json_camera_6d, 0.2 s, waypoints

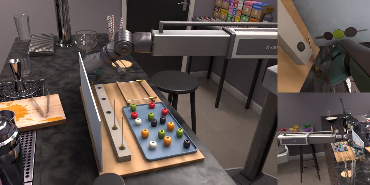R -192 -55 1024, -17 50 85, -96 9 -25, 2, tips 15 32 122, 16 63 122, 6 36 87, -9 31 78, -18 32 71. Base. Camera 471, 4 -88 -47
{"arm": {"position": [-0.192, -0.055, 1.024], "rotation": [0.199, 0.860, -0.469, -0.965, 0.087, -0.249], "gripper": 0.002, "thumb": [0.015, 0.032, 0.122], "index": [0.016, 0.063, 0.122], "middle": [0.006, 0.036, 0.087], "ring": [-0.009, 0.031, 0.078], "little": [-0.018, 0.032, 0.071]}, "base": [0.000, 0.000, 0.000]}

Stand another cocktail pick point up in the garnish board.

{"arm": {"position": [-0.192, -0.041, 1.031], "rotation": [0.192, 0.861, -0.471, -0.967, 0.083, -0.242], "gripper": 0.002, "thumb": [0.015, 0.032, 0.122], "index": [0.016, 0.063, 0.122], "middle": [0.006, 0.036, 0.088], "ring": [-0.009, 0.031, 0.077], "little": [-0.018, 0.033, 0.071]}, "base": [0.000, 0.000, 0.000]}
